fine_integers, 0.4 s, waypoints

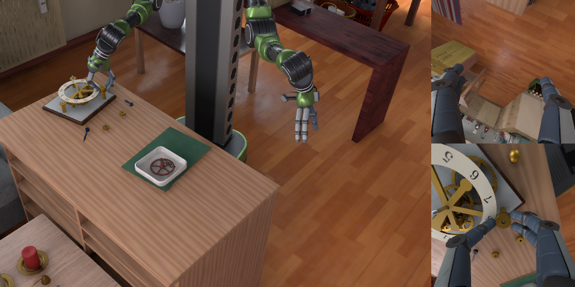R 483 -202 882, -1 1 -100, -80 60 1, 24, tips 0 -21 145, 12 20 146, -12 21 146. L 532 686 1057, 33 34 -88, -94 6 -33, 126, tips 0 75 145, 12 -74 147, -12 -74 147. Base. Camera 1762 930 2073, -67 -32 -67, -46 89 4
48346,-20199,88209,13943,-28096,-164,2450,0,-2121,14463,1152,1994,14615,-1151,2084,14580,53168,68559,105651,-18666,18703,101,12610,0,7519,14543,1151,-7409,14653,-1152,-7409,14653,0,0,0

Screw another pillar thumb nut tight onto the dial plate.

48407,-20253,89480,14903,-27574,-157,3045,0,-2413,14516,1152,2274,14613,-1151,2358,14682,53165,68531,105676,-18673,18707,96,12610,0,7519,14543,1152,-7410,14652,-1151,-7410,14652,2,-13,-5
